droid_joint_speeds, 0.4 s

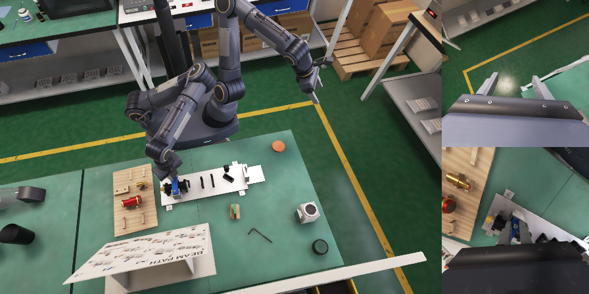R joints -78 80 -97 118 63 78 107, 366 -107 87, 0 0 -100, -56 83 0, 16. L joints 24 -28 -17 117 -45 50 31, 203 540 254, 21 50 -84, 86 -50 -8, 74. Torso joints 498. Base. Camera 820 74 1049, -50 4 -87, 18 98 -6

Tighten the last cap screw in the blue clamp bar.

[-0.02, -0.35, 0.24, 0.00, -0.25, -0.33, -1.80, 0.85, 0.00, 0.00, 0.00, 0.00, 0.00, 0.00, 0.00, 0.33, 0.000, 0.000, 0.000, 0.000]
